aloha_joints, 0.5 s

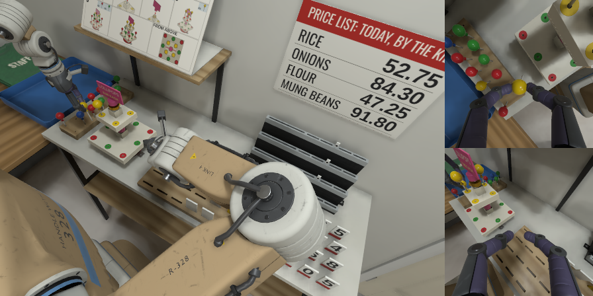R joints 124 22 -118 125 -26 -20 -135, 412 4 1070, 45 62 -64, 81 -59 0, 17, tips 0 -17 146, 0 17 146. L joints 130 62 -121 123 -74 9 -146, 364 364 998, 20 -7 -98, -43 -90 -2, 21, tips 0 19 145, 0 -18 146. Torso joints 506. Base. Camera 118 -365 1617, 55 32 -77, 62 -78 12
[2.274, 1.079, -2.116, 2.153, -1.300, 0.158, -2.550, 0.17, 0.000, 0.019, 0.145, 0.000, -0.018, 0.146, 2.168, 0.385, -2.059, 2.175, -0.458, -0.343, -2.359, 0.14, 0.000, -0.017, 0.146, 0.000, 0.017, 0.146, 0.506, 0.000, 0.000, 0.000]

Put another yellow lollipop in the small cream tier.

[2.436, 0.835, -2.122, 1.822, -1.289, 0.437, -2.565, 0.05, 0.000, 0.011, 0.143, 0.000, -0.007, 0.142, 2.168, 0.386, -2.058, 2.176, -0.458, -0.342, -2.359, 0.14, 0.000, -0.017, 0.145, 0.000, 0.017, 0.146, 0.506, 0.000, 0.000, 0.000]
